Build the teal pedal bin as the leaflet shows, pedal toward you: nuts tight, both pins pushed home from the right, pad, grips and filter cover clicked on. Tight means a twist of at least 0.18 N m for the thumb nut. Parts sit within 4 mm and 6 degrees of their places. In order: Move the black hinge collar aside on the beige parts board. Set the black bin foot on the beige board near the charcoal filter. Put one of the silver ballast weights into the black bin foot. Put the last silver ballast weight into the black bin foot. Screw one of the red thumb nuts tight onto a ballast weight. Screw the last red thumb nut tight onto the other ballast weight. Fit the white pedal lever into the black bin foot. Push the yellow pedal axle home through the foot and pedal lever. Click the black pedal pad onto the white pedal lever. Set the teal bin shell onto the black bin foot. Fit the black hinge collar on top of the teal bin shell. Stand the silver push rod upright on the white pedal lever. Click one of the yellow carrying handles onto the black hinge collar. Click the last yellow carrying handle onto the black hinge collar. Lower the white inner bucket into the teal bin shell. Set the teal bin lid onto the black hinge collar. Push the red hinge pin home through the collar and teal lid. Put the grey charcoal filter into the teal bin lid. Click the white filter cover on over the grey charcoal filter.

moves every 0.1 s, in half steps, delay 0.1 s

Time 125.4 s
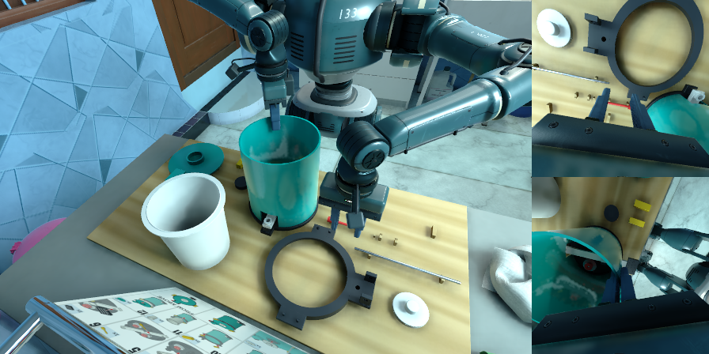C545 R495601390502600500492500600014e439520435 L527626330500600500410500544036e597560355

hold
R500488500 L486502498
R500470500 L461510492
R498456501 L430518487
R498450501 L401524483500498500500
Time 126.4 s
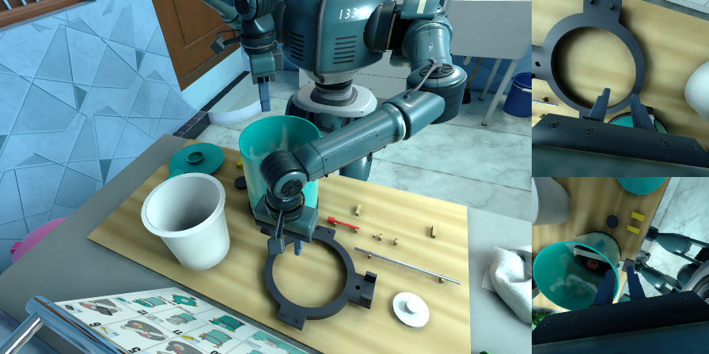C545 R485588394502600499486501599031e430519448 L492635326501600501410500543036e555569361

R418570533501470502500 L479508499
R424586528501468502500
R429590523500468500500 L500502500
R430592520500470500500
R432592520500470500500
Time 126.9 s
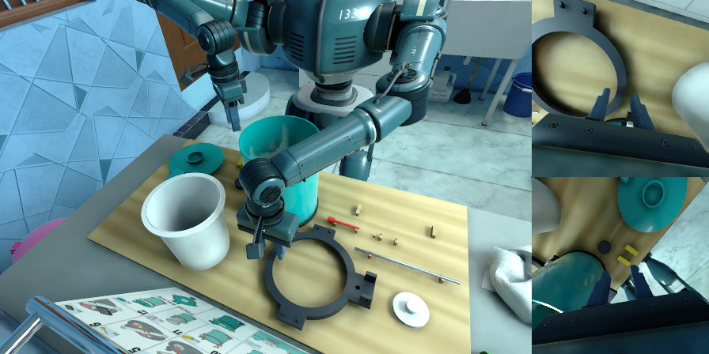C545 R463609402501600499458501591036e415535459 L488637326500600500410500543036e552571363

R438580519501476502500e468562531
R451562515501486502500e476554525
R469538509e485536519
R487514502498498501500
R497502499
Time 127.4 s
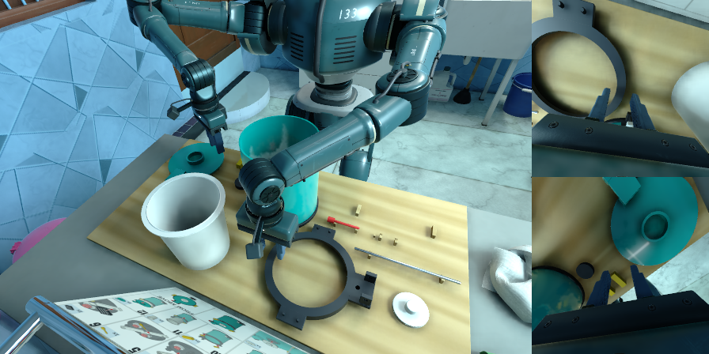C545 R450626406501600500445501583036e409547465 L488637326500600500410500543036e552570362

hold
hold
L500510500
L500520500
L500530500
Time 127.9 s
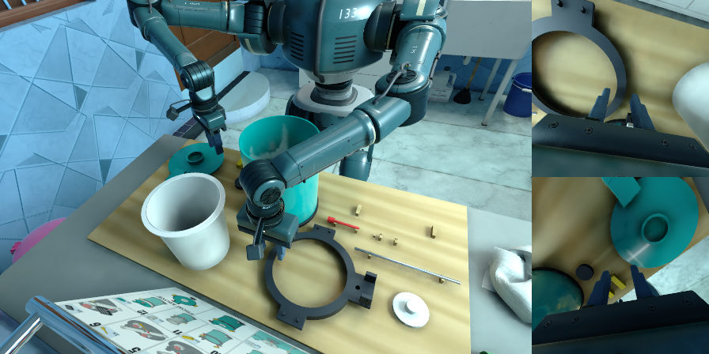C545 R450626405501600499444501583036e409547465 L488639326500600500410500543036e552572363

L500534500
L500526500
L500512500
hold
hold
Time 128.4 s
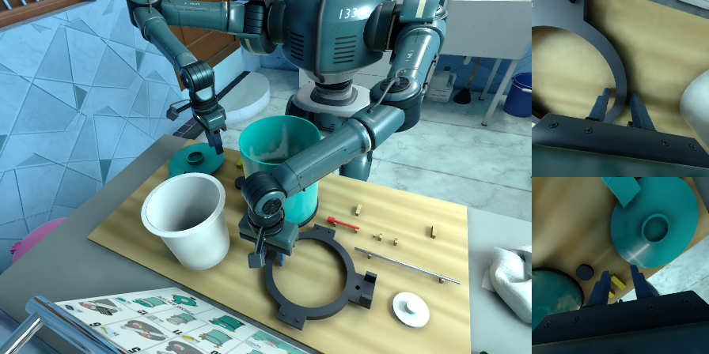C545 R450626405500600499444501583036e409546465 L488645326500600500410500543036e551575364

L500500500500500500464
hold
hold
hold
hold
hold
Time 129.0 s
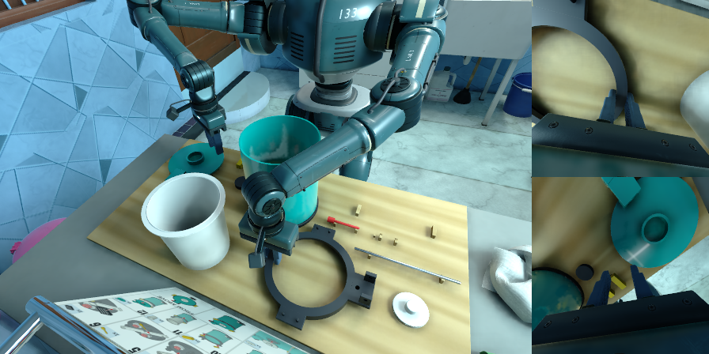C545 R450626405500600499444501583036e409546465 L488645326500600500410500543016e551575364

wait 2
L500478500
L502452499500502500500
L504420498498512501500
L503396501499524498500
L504386505499538498500
